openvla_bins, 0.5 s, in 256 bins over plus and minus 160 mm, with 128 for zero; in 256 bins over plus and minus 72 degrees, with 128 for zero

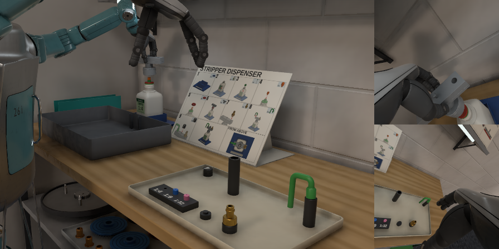R -36 -116 686, -1 97 23, 100 -2 10, 96, tips 15 -12 123, 21 106 124, 4 106 125. L -159 -269 1571, 3 95 31, -45 29 -84, 28, tips 15 -25 124, 23 -69 125, 6 -69 125. Base. Camera 381, 1 -97 -23

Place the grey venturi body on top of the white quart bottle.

128 128 128 128 128 128 255 128 128 128 128 128 128 128 128 128 128 143 135 121 128 132 36 128 128 128 128 128 128 128 128 128 128 128 128
